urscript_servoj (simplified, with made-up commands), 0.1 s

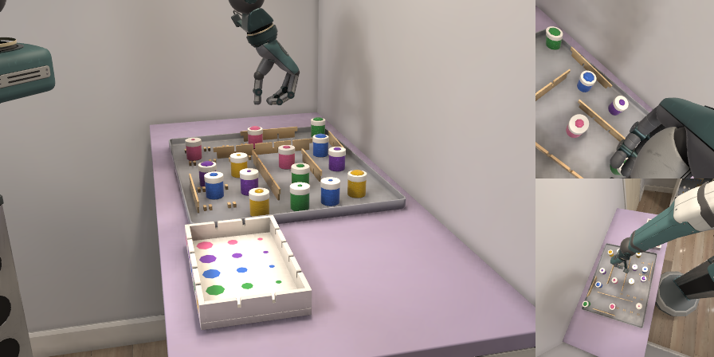R joints 42 42 100 17 6, 485 -358 187, -16 23 -96, 65 -70 -28, 11, tips 15 18 125, 20 44 118, 4 44 116. Torso joints 762. Base. Camera -596 -1022 504, 79 49 -37, 52 -85 -2
servoj([0.7344, 0.7277, 1.7494, 0.2997, 0.1057])
rq_move(225)
set_thumb([0.015, 0.018, 0.125])
set_index([0.020, 0.044, 0.118])
set_middle([0.004, 0.044, 0.116])
set_torso([0.762])
set_base([0.000, 0.000, 0.0000])

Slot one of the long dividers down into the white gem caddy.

servoj([0.7346, 0.7195, 1.7490, 0.3087, 0.1055])
rq_move(224)
set_thumb([0.015, 0.017, 0.125])
set_torso([0.737])
set_base([0.000, 0.000, -0.0004])
